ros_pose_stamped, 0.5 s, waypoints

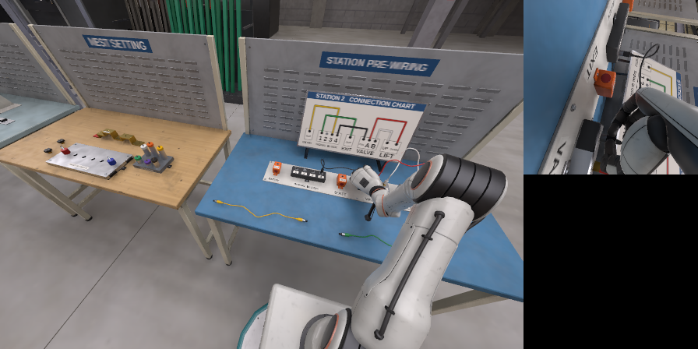R 805 -174 61, 78 -43 -45, 53 84 10, 0, tips 22 51 155, 26 78 158, 9 64 89, -14 62 79, -31 59 72. Base. Camera 20 177 780, 67 19 -72, 27 -96 0
pose: {position: {x: 0.8055, y: -0.1740, z: 0.0612}, orientation: {x: 0.260, y: 0.810, z: -0.102, w: 0.516}}
gripper: {position: 0.0000}
thumb: {thumb_x: 0.0225, thumb_y: 0.0508, thumb_z: 0.1554}
index: {index_x: 0.0261, index_y: 0.0783, index_z: 0.1578}
middle: {middle_x: 0.0094, middle_y: 0.0639, middle_z: 0.0887}
ring: {ring_x: -0.0140, ring_y: 0.0616, ring_z: 0.0790}
little: {little_x: -0.0313, little_y: 0.0594, little_z: 0.0721}
base: {forward: 0.0000, left: 0.0000, turn_left: 0.000}

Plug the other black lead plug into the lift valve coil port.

pose: {position: {x: 0.8065, y: -0.1742, z: 0.0622}, orientation: {x: 0.261, y: 0.809, z: -0.101, w: 0.517}}
gripper: {position: 0.0167}
thumb: {thumb_x: 0.0240, thumb_y: 0.0394, thumb_z: 0.1546}
index: {index_x: 0.0238, index_y: 0.0941, index_z: 0.1563}
middle: {middle_x: 0.0092, middle_y: 0.0616, middle_z: 0.1050}
ring: {ring_x: -0.0142, ring_y: 0.0581, ring_z: 0.0886}
little: {little_x: -0.0299, little_y: 0.0561, little_z: 0.0803}
base: {forward: 0.0001, left: -0.0001, turn_left: 0.000}
